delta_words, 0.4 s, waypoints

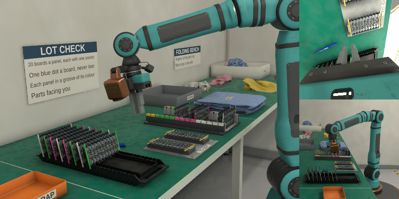R -45 270 1126, 15 99 -8, 83 -17 -53, 14. Camera 407, -1 20 98, 100 3 0

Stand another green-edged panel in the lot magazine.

R left 119 down 15 near 144 tipnear 3 tipright 4
